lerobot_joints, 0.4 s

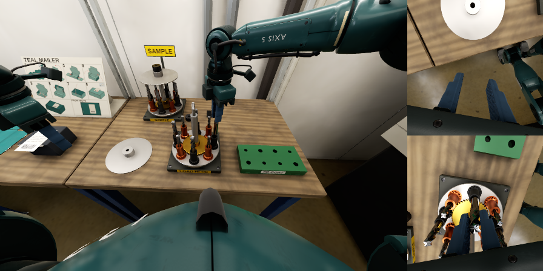R joints 117 13 -113 84 -62 78 130, 475 -25 198, -1 0 -100, -92 -39 1, 16. L joints 143 86 -122 124 -75 105 9, 320 371 230, 0 0 -100, -50 -87 0, 36. Torso joints 405. Base. Camera 110 4 484, 69 3 -72, 4 -100 0
{"right_j1.pos": 116.6, "right_j2.pos": 12.8, "right_j3.pos": -112.8, "right_j4.pos": 84.1, "right_j5.pos": -61.6, "right_j6.pos": 78.4, "right_j7.pos": 130.2, "right_grip.pos": 14, "left_j1.pos": 142.5, "left_j2.pos": 85.9, "left_j3.pos": -121.6, "left_j4.pos": 123.7, "left_j5.pos": -75.3, "left_j6.pos": 105.0, "left_j7.pos": 8.9, "left_grip.pos": 33, "t1.pos": 404.9, "forward.pos": 0.0, "left.pos": 0.0, "turn_left.pos": 0.0}

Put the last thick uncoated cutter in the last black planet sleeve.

{"right_j1.pos": 116.2, "right_j2.pos": 12.4, "right_j3.pos": -112.8, "right_j4.pos": 83.8, "right_j5.pos": -61.8, "right_j6.pos": 78.0, "right_j7.pos": 130.2, "right_grip.pos": 0, "left_j1.pos": 142.5, "left_j2.pos": 86.0, "left_j3.pos": -121.6, "left_j4.pos": 123.7, "left_j5.pos": -75.3, "left_j6.pos": 105.0, "left_j7.pos": 8.9, "left_grip.pos": 33, "t1.pos": 404.9, "forward.pos": 0.1, "left.pos": 0.0, "turn_left.pos": 0.0}
